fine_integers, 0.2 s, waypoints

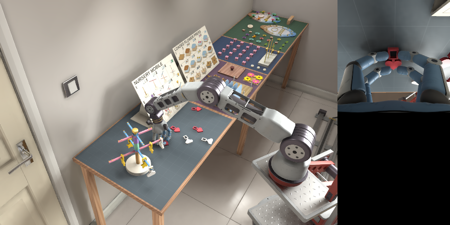R 635 -550 786, -13 21 -97, -86 -51 0, 17, tips 18 -17 131, 18 16 131, -18 14 130, -18 -14 130. Base. Camera 1164 559 2047, -34 -68 -64, -89 45 0
63481,-55013,78641,-26122,14834,3259,1735,1810,-1718,13064,1842,1617,13086,-1842,1381,13024,-1842,-1370,13020,0,0,0

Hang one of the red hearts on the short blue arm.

64375,-55461,80641,-26136,14823,3137,73,1810,-1310,12898,1842,1004,12909,-1842,943,12850,-1842,-1033,12846,-12,11,3
